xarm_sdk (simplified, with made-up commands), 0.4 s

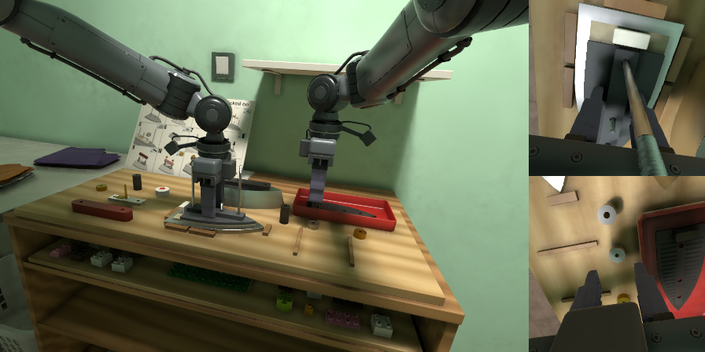R 377 -203 105, 0 0 -100, 100 2 0, 42. L 317 16 51, 0 1 -100, 100 2 0, 34. Base. Camera -204 -221 321, 92 22 -31, 25 -97 7
right.set_servo_cartesian([376.7, -203.0, 104.8, 179.9, 0.3, 91.0])
right.set_gripper_position(376)
left.set_servo_cartesian([317.1, 15.7, 51.1, 179.7, -0.3, 91.3])
left.set_gripper_position(304)
base.move(0.0, 0.0, 0.0)

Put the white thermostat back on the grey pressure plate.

right.set_servo_cartesian([376.6, -202.9, 105.0, 179.9, 0.3, 91.0])
left.set_servo_cartesian([316.2, 15.5, 68.7, 179.6, -0.2, 91.3])
base.move(0.0, -0.2, 0.0)
